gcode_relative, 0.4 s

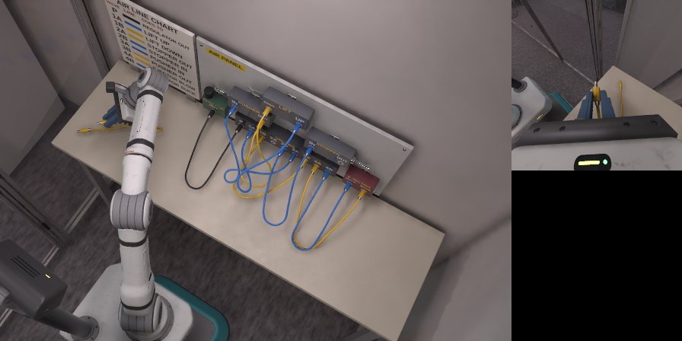R 458 379 1078, -51 49 -70, 70 72 -1, 13. Base. Camera 12 -357 2536, 35 17 -92, 53 -85 4

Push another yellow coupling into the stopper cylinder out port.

G91 G1 X-3.6 Y-41.5 Z79.7 A3.5 B3.8 C-26.2 S0.5
